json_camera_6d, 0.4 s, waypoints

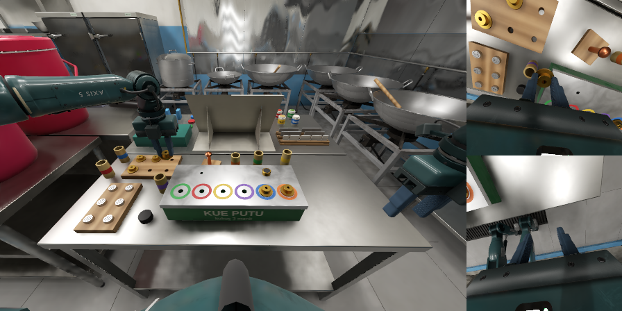R 344 107 308, 0 79 61, 100 1 -1, 50. L -226 -13 520, -1 78 63, 100 -5 8, 26. Base. Head 1 38. Camera 469, 0 -79 -62
{"right": {"position": [0.344, 0.107, 0.308], "rotation": [0.012, -0.612, 0.791, 1.000, 0.008, -0.009], "gripper": 0.050}, "left": {"position": [-0.226, -0.013, 0.520], "rotation": [-0.098, -0.623, 0.776, 0.995, -0.055, 0.081], "gripper": 0.026}, "base": [0.000, 0.000, 0.000], "head": [0.013, 0.664]}

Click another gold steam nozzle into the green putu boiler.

{"right": {"position": [0.344, 0.107, 0.308], "rotation": [0.012, -0.612, 0.790, 1.000, 0.008, -0.009], "gripper": 0.050}, "left": {"position": [-0.092, 0.022, 0.471], "rotation": [-0.045, -0.622, 0.782, 0.999, -0.023, 0.040], "gripper": 0.000}, "base": [0.000, 0.000, 0.000], "head": [0.013, 0.665]}
